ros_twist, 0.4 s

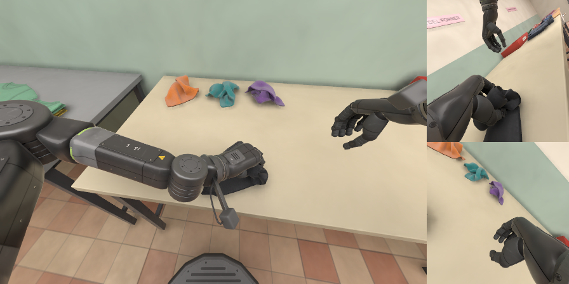R 446 -326 138, 0 0 -100, 100 -1 0, 25, tips 15 27 124, 21 67 125, 4 67 125, -13 68 121, -28 69 110. L 424 -120 32, 28 -44 -86, -45 73 -52, 16, tips 15 -27 124, 21 -58 126, 4 -57 125, -13 -52 122, -28 -53 110. Base. Head 0 34. Camera 206 -2 398, 66 0 -75, 0 -100 0

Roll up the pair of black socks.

right_twist: {linear: {x: 0.000, y: 0.000, z: 0.000}, angular: {x: 0.00, y: 0.00, z: 0.00}}
right_gripper: {position: 0.025}
right_thumb: {thumb_x: 0.000, thumb_y: 0.000, thumb_z: 0.000}
right_index: {index_x: 0.000, index_y: 0.000, index_z: 0.000}
right_middle: {middle_x: 0.000, middle_y: 0.000, middle_z: 0.000}
right_ring: {ring_x: 0.000, ring_y: 0.000, ring_z: 0.000}
right_little: {little_x: 0.000, little_y: 0.000, little_z: 0.000}
left_twist: {linear: {x: -0.003, y: 0.007, z: 0.007}, angular: {x: -0.36, y: -0.22, z: 0.00}}
left_gripper: {position: 0.000}
left_thumb: {thumb_x: 0.000, thumb_y: 0.000, thumb_z: 0.000}
left_index: {index_x: 0.000, index_y: 0.000, index_z: 0.000}
left_middle: {middle_x: 0.000, middle_y: 0.003, middle_z: 0.001}
left_ring: {ring_x: 0.002, ring_y: 0.003, ring_z: 0.001}
left_little: {little_x: 0.002, little_y: 0.002, little_z: 0.000}
cmd_vel: {linear: {x: 0.000, y: 0.000}, angular: {z: 0.000}}
head: {pan: 0.00, tilt: 0.00}
